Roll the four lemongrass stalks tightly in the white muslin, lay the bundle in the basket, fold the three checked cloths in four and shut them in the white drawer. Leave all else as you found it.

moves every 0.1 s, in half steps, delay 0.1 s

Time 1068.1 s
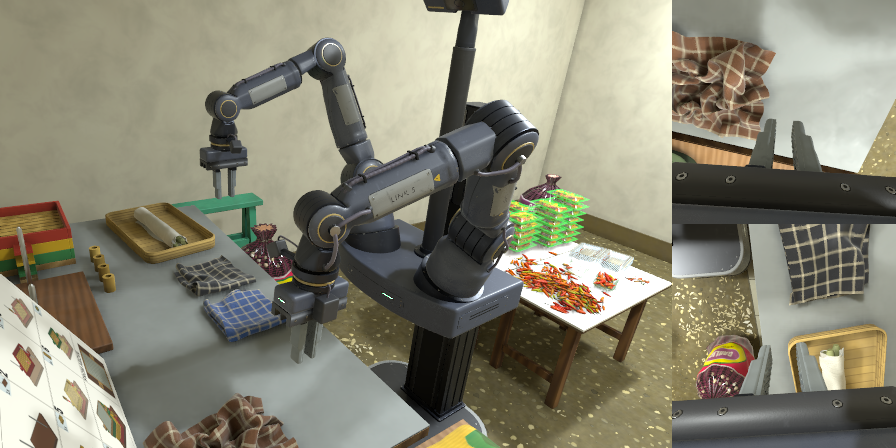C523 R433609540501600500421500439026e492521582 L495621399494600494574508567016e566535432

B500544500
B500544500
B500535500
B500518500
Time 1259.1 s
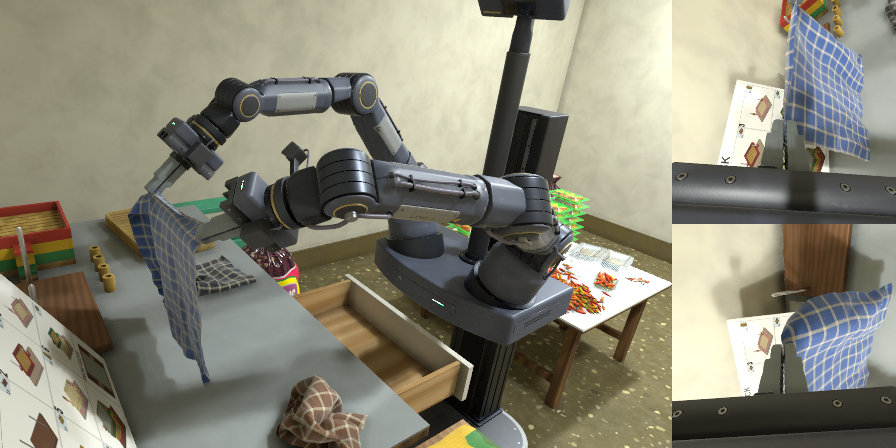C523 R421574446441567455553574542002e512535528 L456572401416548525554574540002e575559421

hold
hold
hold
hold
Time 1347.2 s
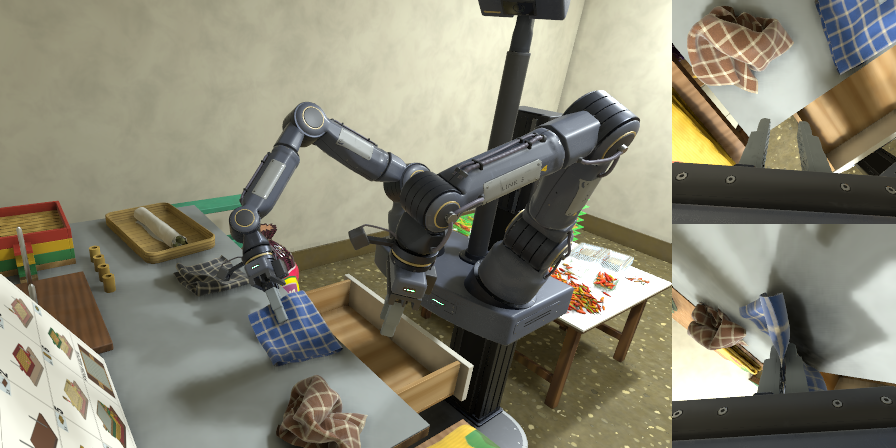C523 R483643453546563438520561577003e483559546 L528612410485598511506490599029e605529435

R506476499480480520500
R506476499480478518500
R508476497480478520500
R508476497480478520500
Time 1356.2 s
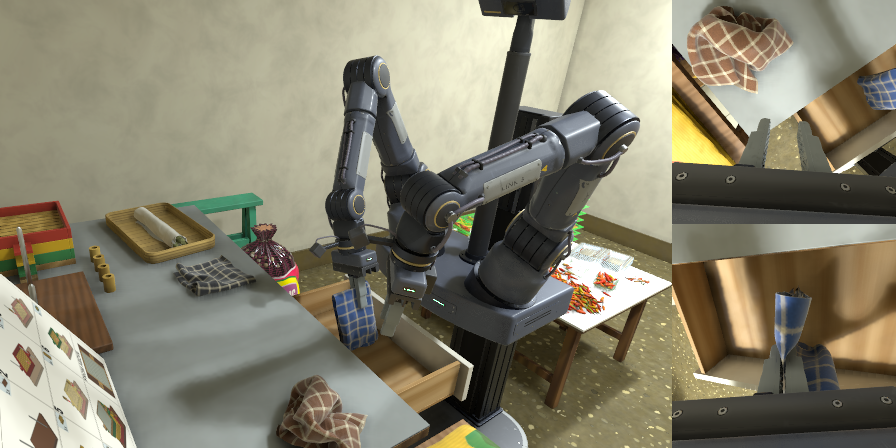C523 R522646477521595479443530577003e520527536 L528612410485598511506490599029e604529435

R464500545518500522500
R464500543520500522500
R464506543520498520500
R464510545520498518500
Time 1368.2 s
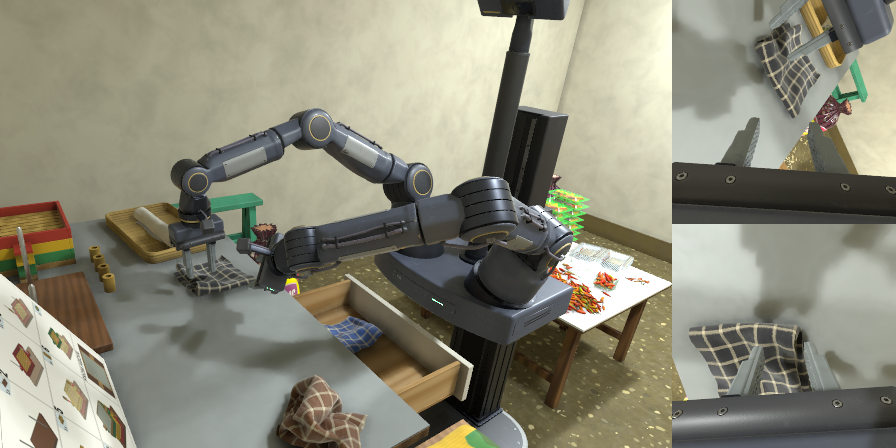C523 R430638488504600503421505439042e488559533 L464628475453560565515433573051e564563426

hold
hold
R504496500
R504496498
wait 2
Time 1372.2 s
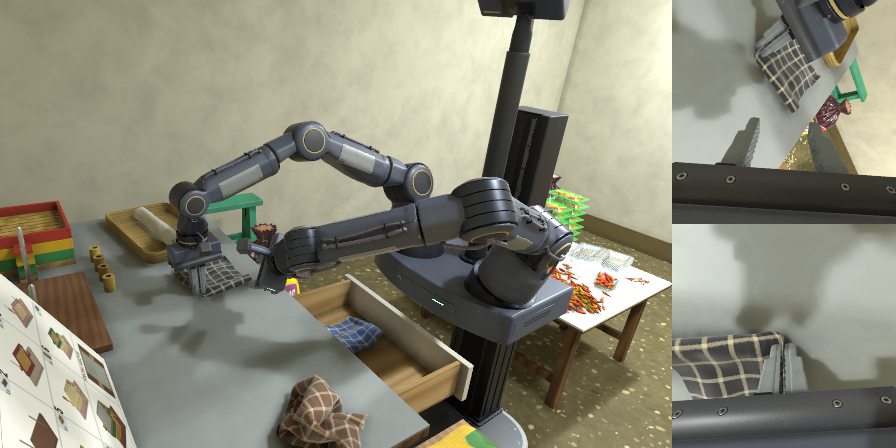C523 R428650488505600503421506439003e485566531 L464628476453560565515433573051e564564426

R503466506493502489500
R505456509491500487500
R505454511490502483500
R507456513488502481500
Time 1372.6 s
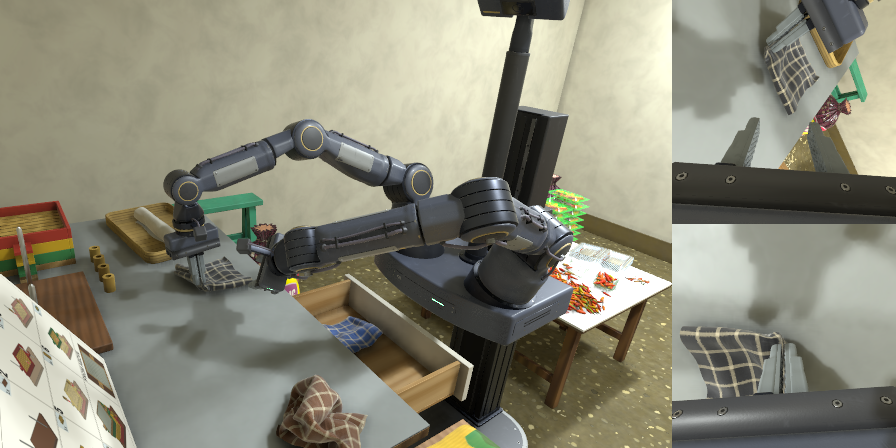C523 R429643489513599498421509440003e484566534 L464628476453560565515433573051e564564426

R509458515486502481500
R511456515484504480500
R510458517484504480500
R511462515486502481500
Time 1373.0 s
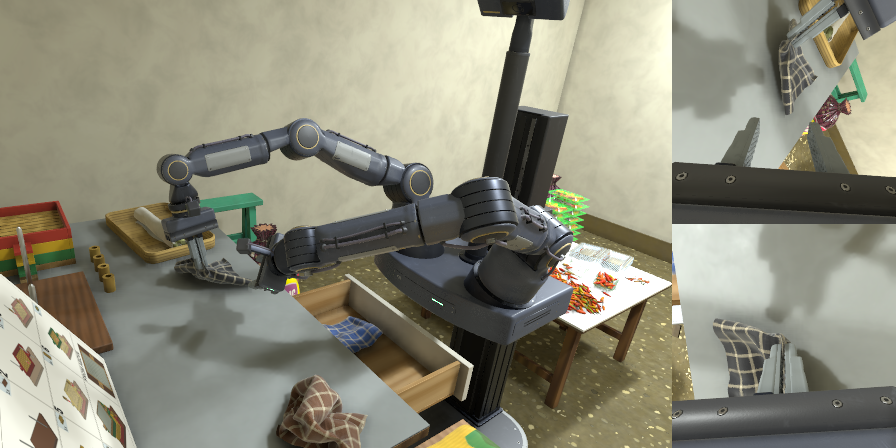C523 R430635492527595487421514440003e482567539 L464628476453560565515433573051e564564426

R507470513489502485500
R507480507493502491500
hold
R504494500498500498500
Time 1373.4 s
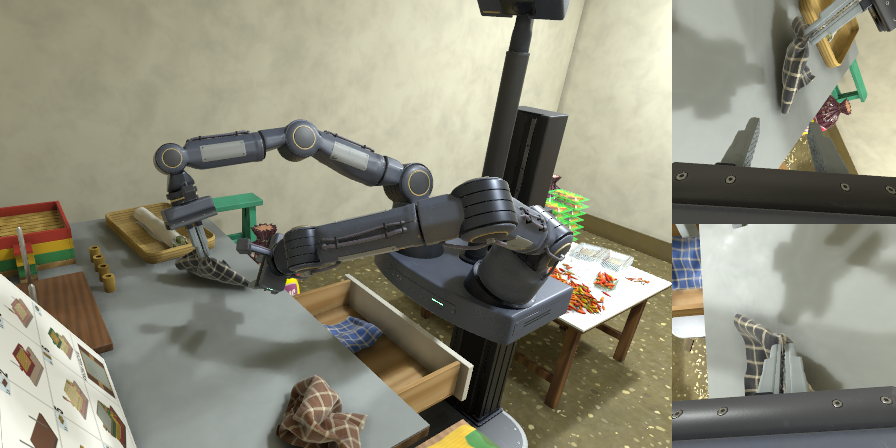C523 R431630494535591480421517440003e480568542 L464628476453560565515433573051e564564426

hold
hold
hold
hold
L495500508498500502496
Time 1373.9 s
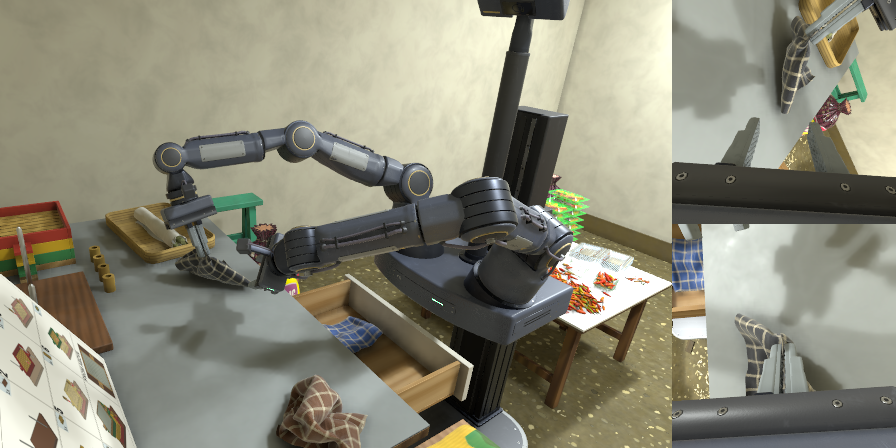C523 R431629494536591479422517440003e480569542 L464628476453560565515433573051e564564426

L485504515497498506500
L474506522495498508500
L467508527493498509500
L463508531491496511500
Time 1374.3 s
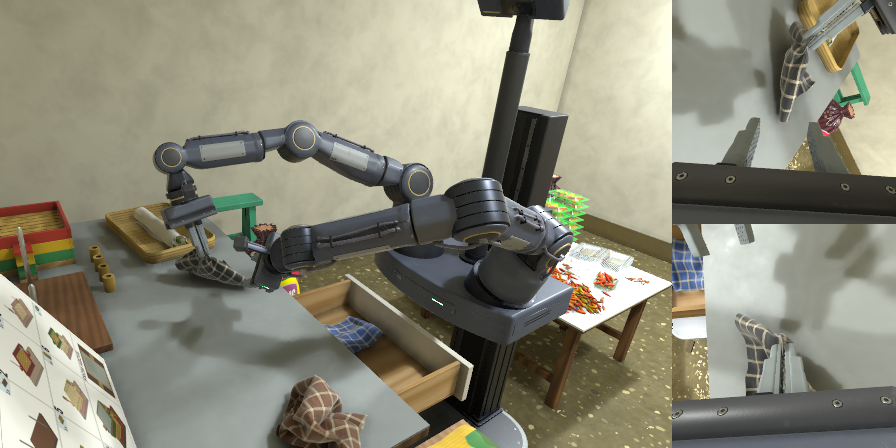C523 R431629494536591480422517440003e480569542 L460629479451560563517436575047e562565428

L463510529493496511500
L465508529493496511500
L465510529493496509500
L465510529493498509500
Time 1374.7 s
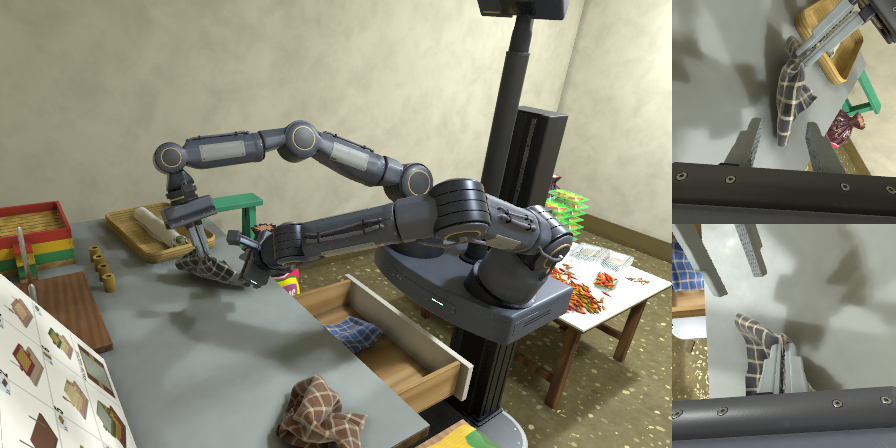C523 R431629494536591480422517440003e480569542 L452632485444559558520441579047e556567433

L467514527493498507500
L469518527495498506500
L471524529
L474528526
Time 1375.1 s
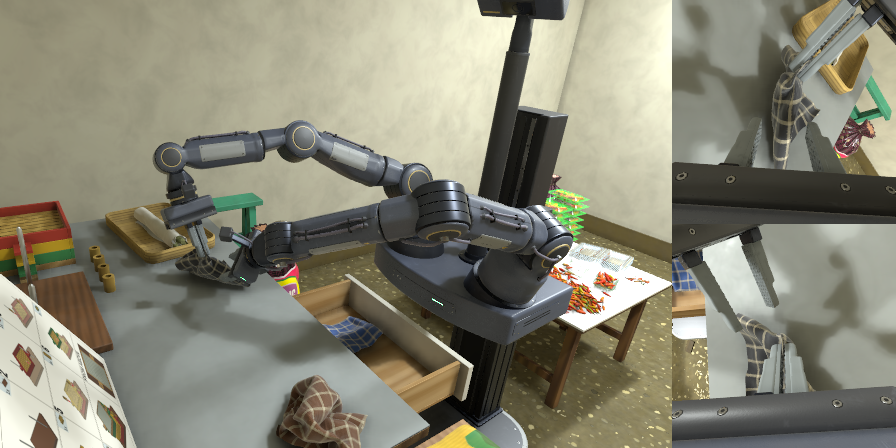C523 R431629494536591480422517440003e480569542 L444635491441559555521445581047e550570439

L473526528
L476524526
L478522524
L484518517
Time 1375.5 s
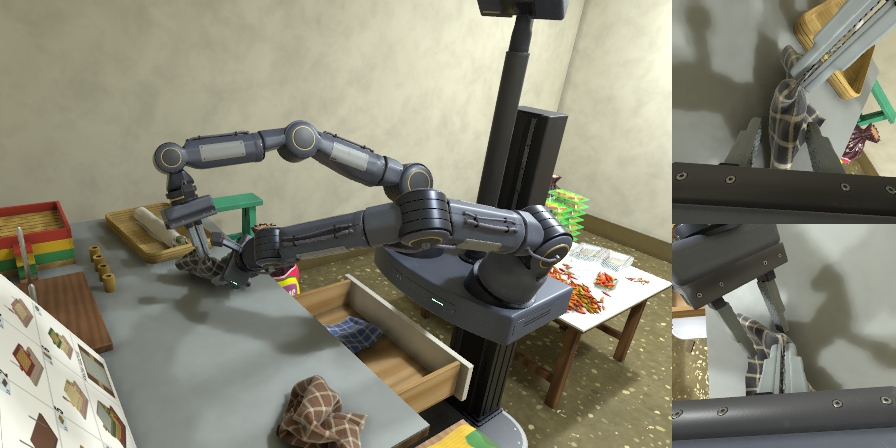C523 R431629494536591480422517440003e480569542 L438641497441559555521445581047e544576445

L491510511
L495504506
hold
hold
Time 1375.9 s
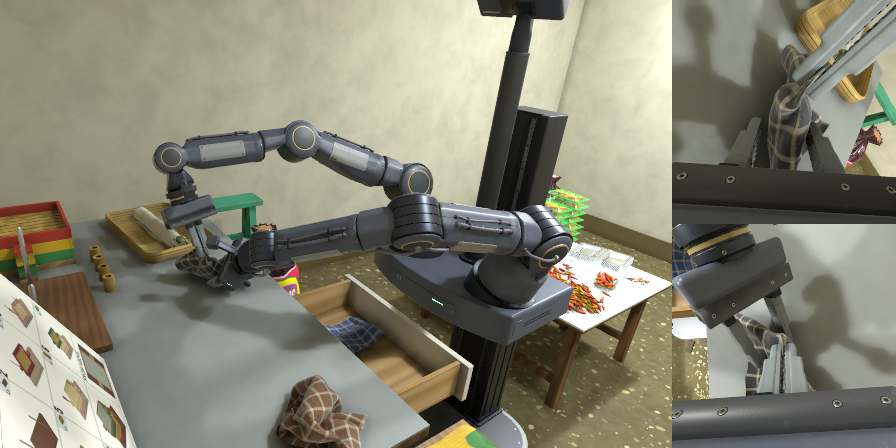C523 R431629494536591480422517440003e480569542 L436644499441559555521445581047e542580448

hold
hold
hold
L504496498
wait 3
L502498498500500500492
hold
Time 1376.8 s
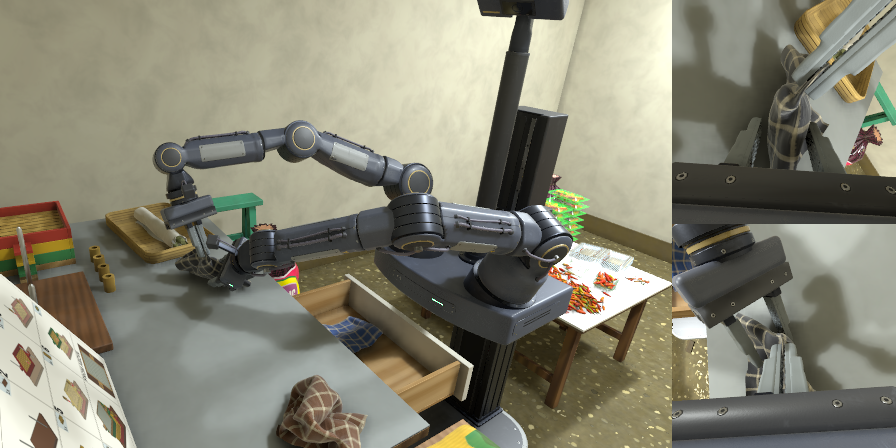C523 R431629494536591480422517440003e480569542 L436643499441559555521445581047e542580448

hold
L504498500
L504498500500500500492
hold
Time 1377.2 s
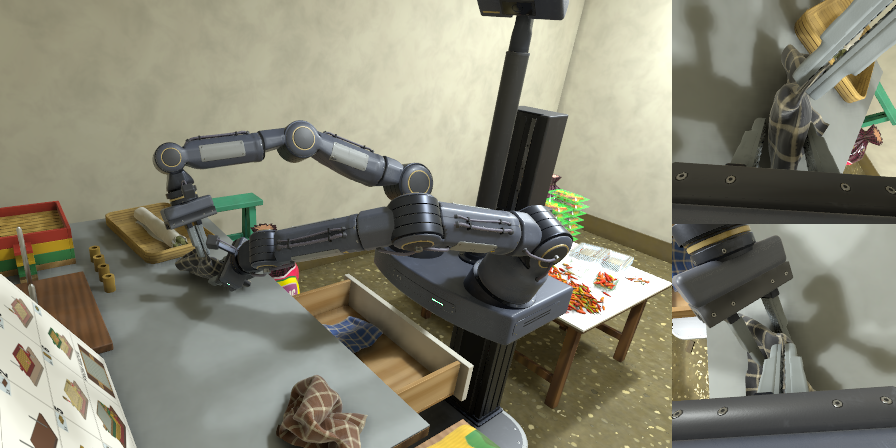C523 R431629494536591480422517440003e480569542 L436643499441559555521445581032e542580448

L502498500500500502492
hold
L502498500500500500492
hold
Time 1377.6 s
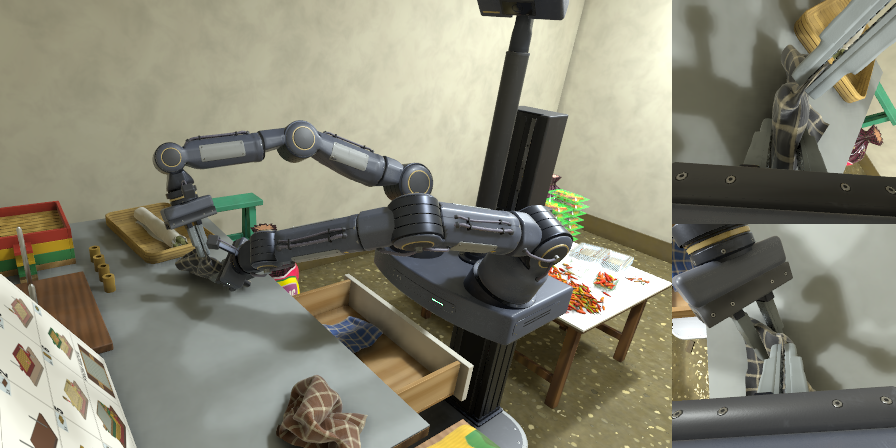C523 R431629494536591480422517440003e480569542 L436644499441559555521446581016e542580448

L502498500500500500494
L504498500
L504498500500500500496
hold
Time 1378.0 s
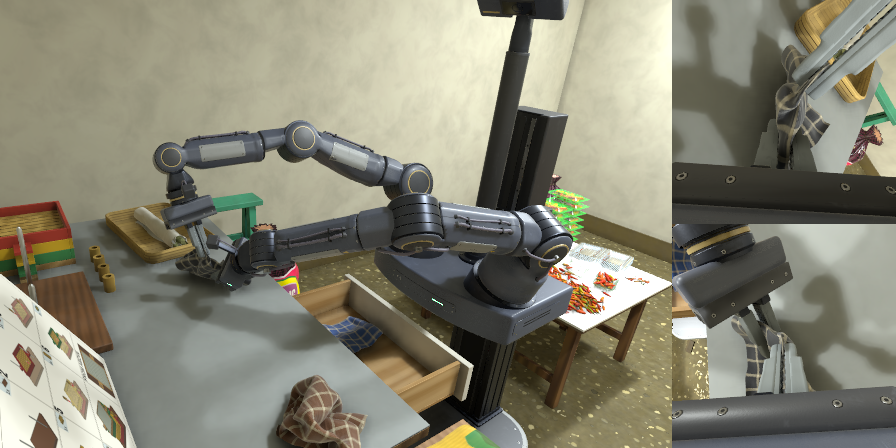C523 R431629494536591480422517440003e480569542 L436643499441559555521445581008e542580448

R504498500
hold
L502498498500500500497
hold
L502498500500500500497
hold
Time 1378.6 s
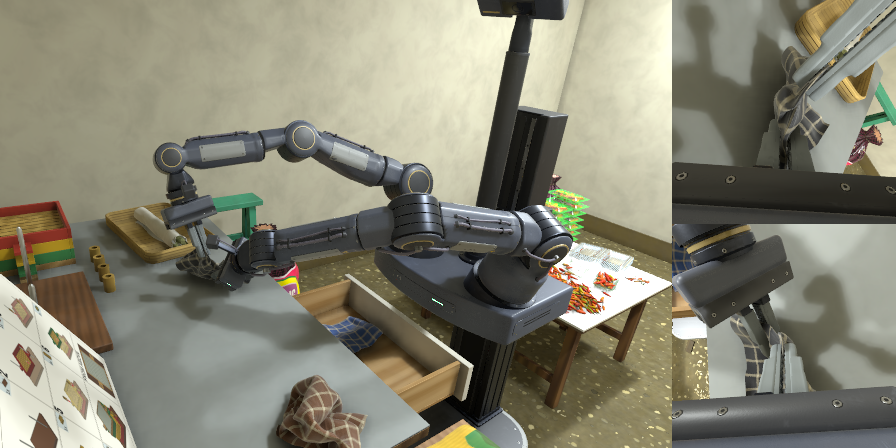C523 R431629494536591480422517440003e480569542 L436643498441559555521445581007e542580448

L504498500500500502497
hold
hold
hold
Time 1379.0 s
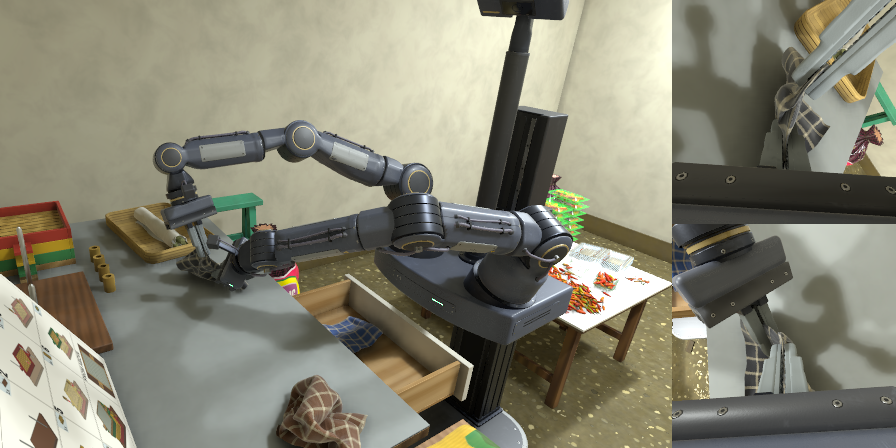C523 R431629494536591480422517440003e480569542 L436643499441559555521446581003e542580448

hold
R504498500500500500525
hold
hold
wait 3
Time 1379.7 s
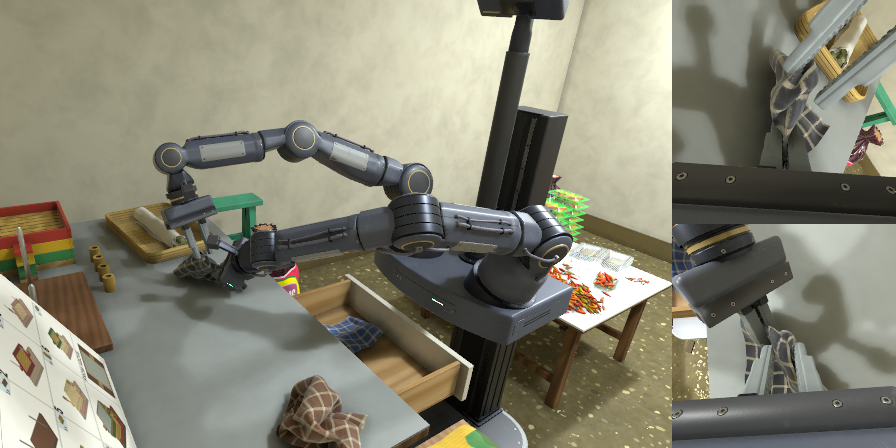C523 R431629494536591480422517440027e480569542 L436644499441559555521446581003e542580448

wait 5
R506498501
hold
R504498500
hold
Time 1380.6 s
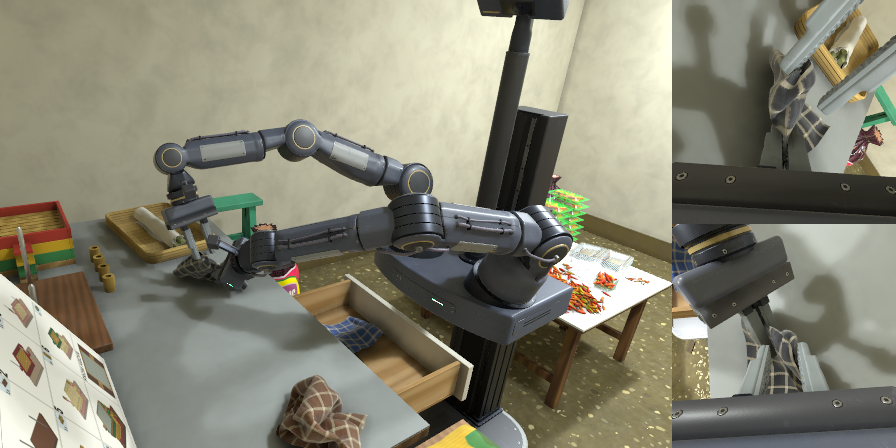C523 R431630494536591480422518440028e480568542 L436643499441559555521446581003e542580448

hold
hold
R498480504
R491462509500500502500
R488444521497500506500
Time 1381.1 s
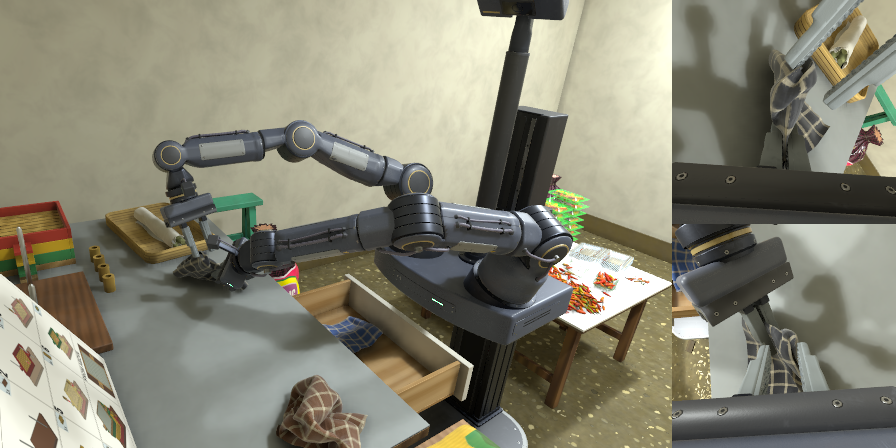C523 R430627494536591479422517440028e480569542 L436644499441559555521446581003e542580448

R487436533495500510500
R494434546490500517500
R499438554486500525500
R505440559483500527500
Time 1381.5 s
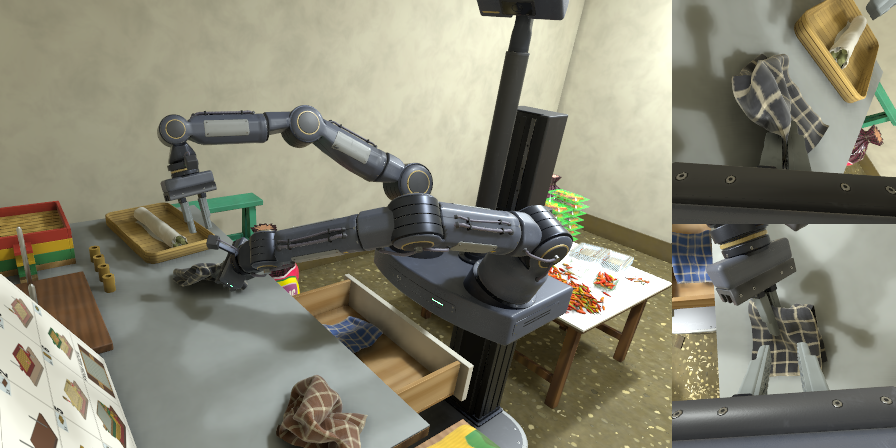C523 R428615502527593475421507440028e482560548 L436644499441559555521446581003e542580448

R505446555486500525500
R502458540490500519500
R502470526493500513500
R503486512
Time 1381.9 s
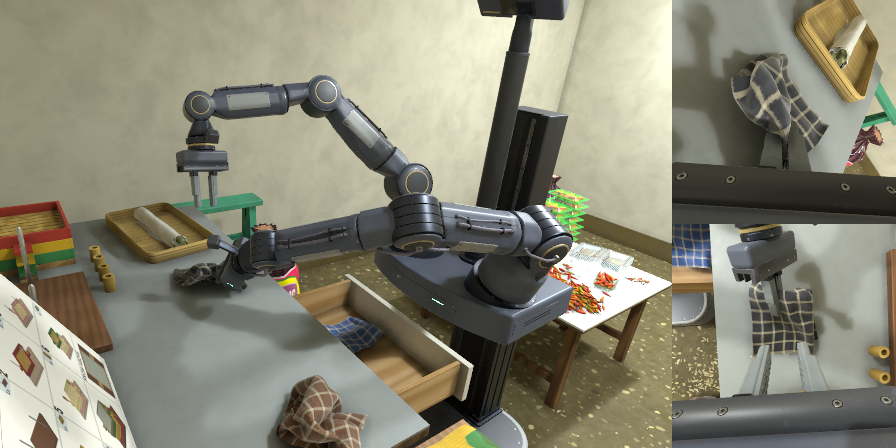C523 R428605512512593466421488440028e491543564 L436643499441559555521446581003e542580448

R504494504
R504498500500500500500
hold
L504496500502500498500
L504490498504496496500
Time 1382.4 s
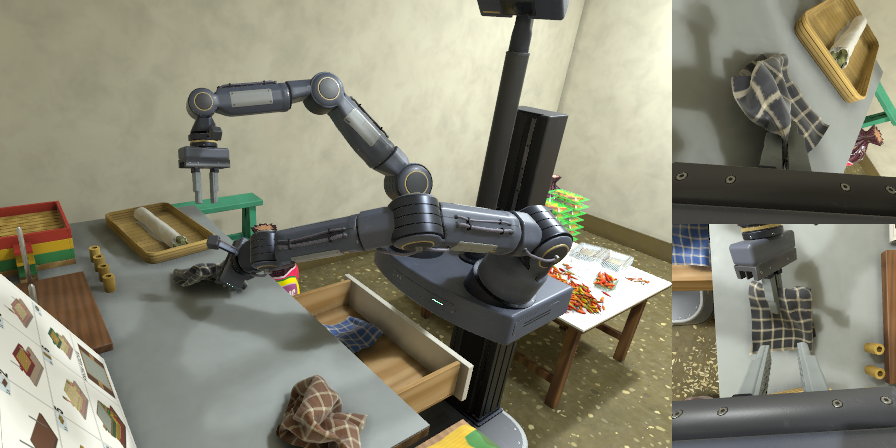C523 R428604513511593465421486440028e493542566 L436644499441559555521446581003e542580448

L508486497507492493500
L512478495509486487500
L515474493512484483500
L515472493512482483500
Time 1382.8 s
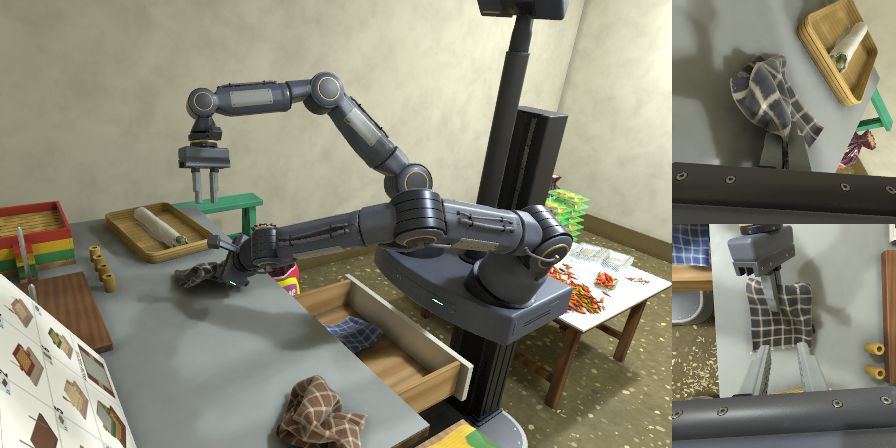C523 R428604513511593465421486440028e493542566 L437641498441560554514441579003e543576448

L515472493512482483500
L515472493514482481500
L515472493514482481500
L517474492514482481500
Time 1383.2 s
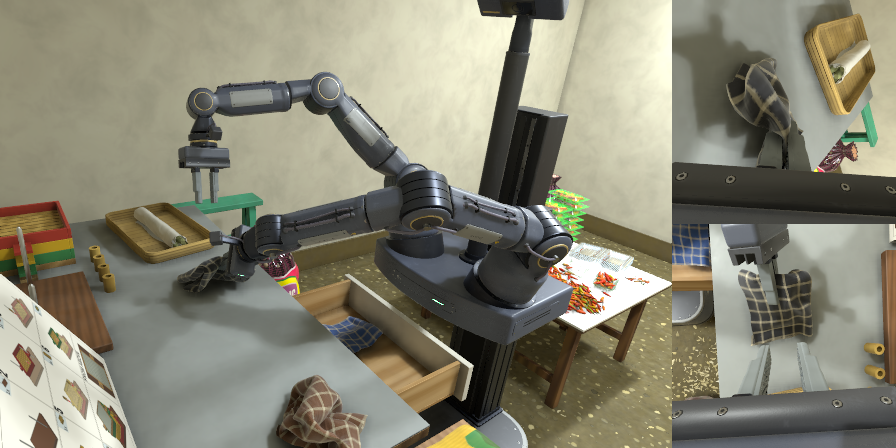C523 R428604513511593465421486440028e493542566 L440636497442562552496433574003e545569449

L519476492512482483500
L521478490512484483500
L525476488510486483500
L538476481503490484500
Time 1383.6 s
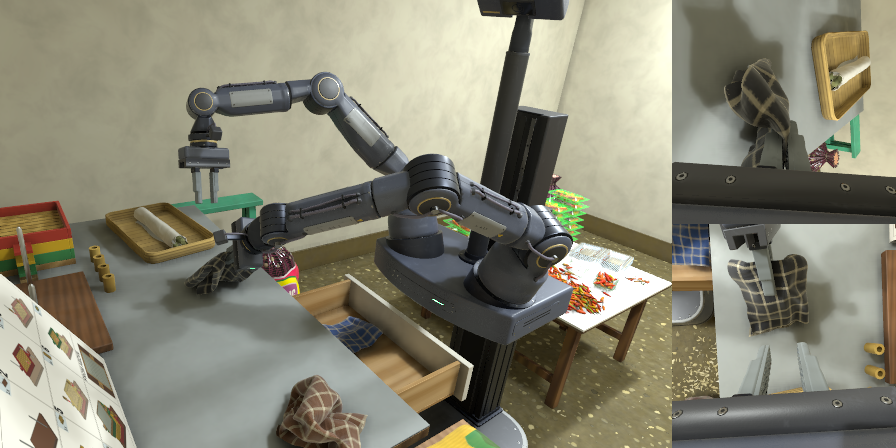C523 R428604513511593465421486440028e493542566 L443631495443565551477429566003e547562451

L553476475497494486500
L563480470493498485500
L565484468492498483500
L565484468492498483500
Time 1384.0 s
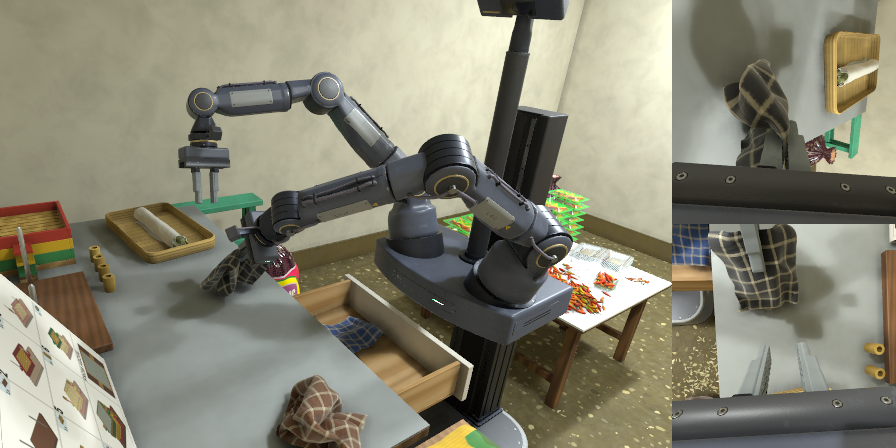C523 R428604513511593465421486440028e493542566 L453627490448571548466432565003e554552450

L565484468493498485500
L567484466493498485500
L565486466491498485500
L567484468492500483500
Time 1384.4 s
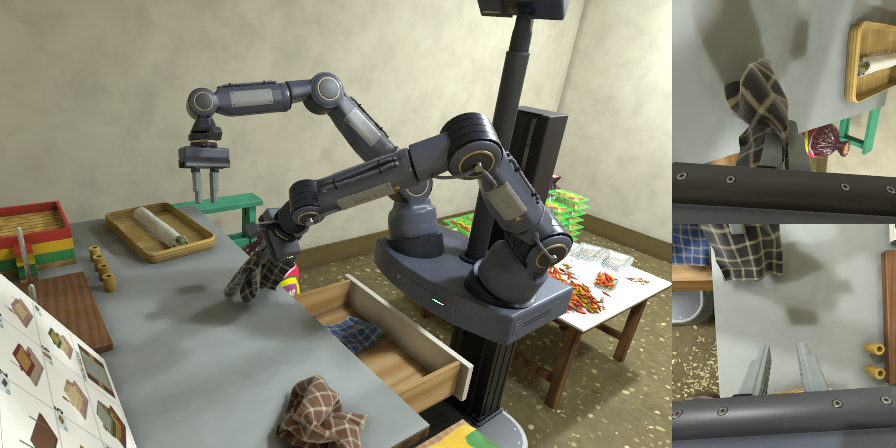C523 R428604513511593465421486440028e493542566 L466624483456579543458440568003e562542450

L567486466492498483500
L567488468493498485500
L569490468491498487500
L569494472491500487500
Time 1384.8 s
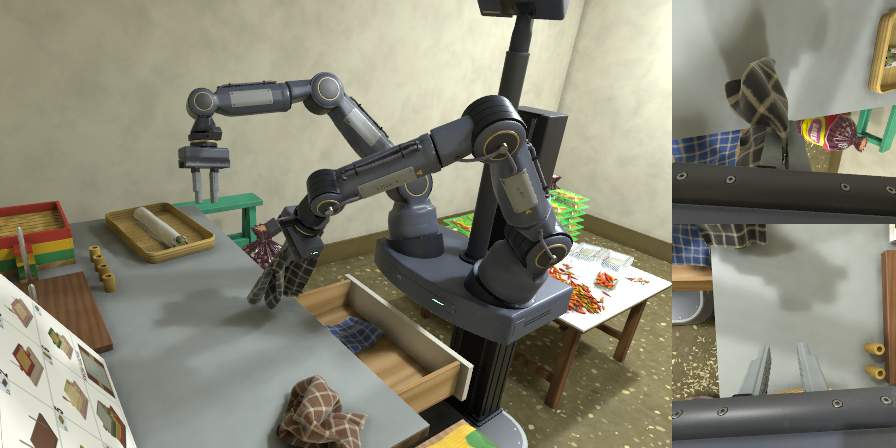C523 R428604513511593465421486440028e493542566 L480621477465586538451449570003e571535450

L569498474489500489500
L571500474489500489500
L571500474489500489500
L571500472489500489500
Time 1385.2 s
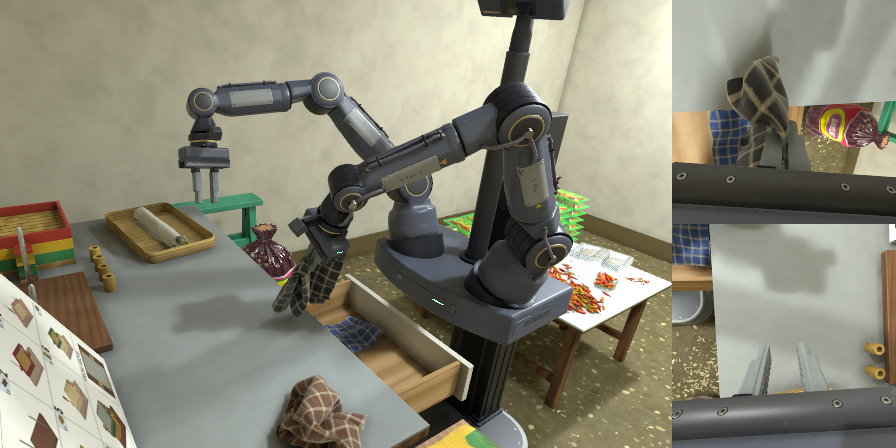C523 R428604513511593465421486440028e493542566 L494621471472591531447458573003e579529451

L573502473489500489500
L571500472491500489500
L573500473489500489500
L573500473489500489500
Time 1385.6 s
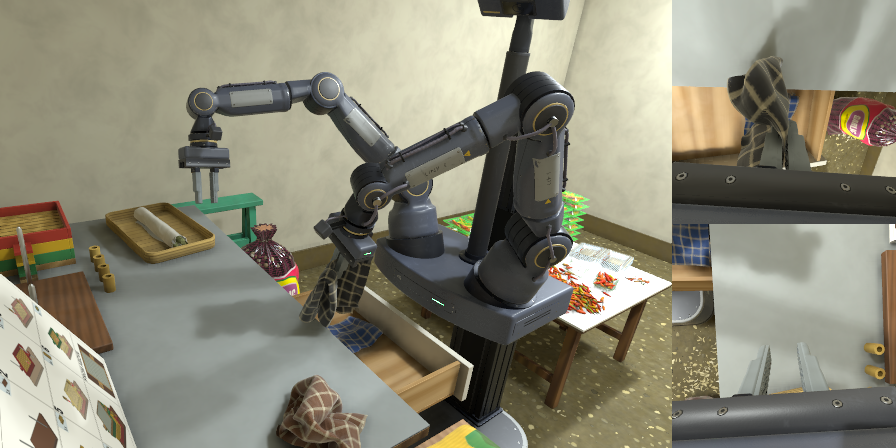C523 R428604513511593465421486440028e493542566 L508621465479595524444468576003e588524453

L571500474489500489500
L571500474489500489500
L571502474489498489500
L567508472489498489500
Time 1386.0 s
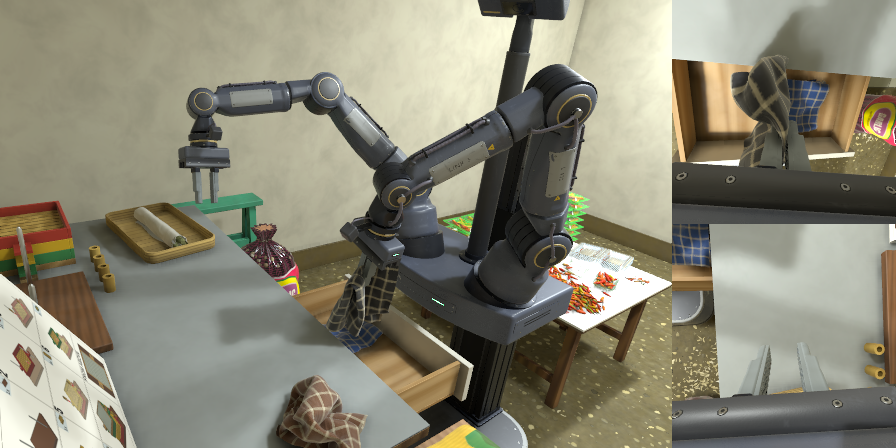C523 R428604513511593465421486440028e493542566 L523621460486598517442478578003e597521454

L563516472489500489500
L557528469487500489500
L549536468487500489500
L543544468485500489500
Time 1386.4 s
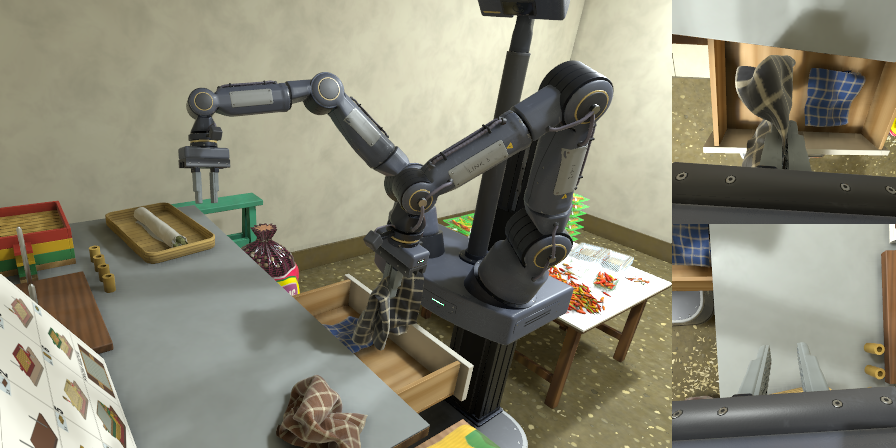C523 R428604513511593465421486440028e493542566 L536625454493599509440489579003e602519455

L539550467485500491500
L535554473487500491500
L528558476489500491500
L520560484491500493500
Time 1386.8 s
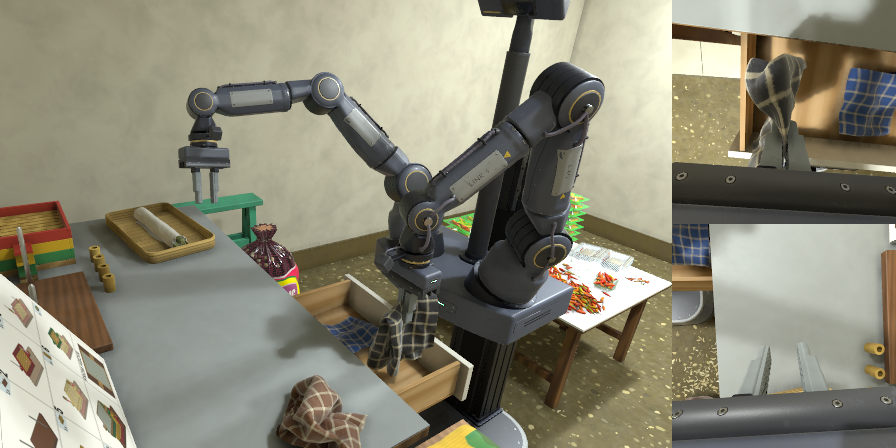C523 R428604513511593465421486440028e493542566 L544635447501600499440501580003e598520455

L511560491492500495500
L507546495494500497500
L504530496
L504514498498500500500
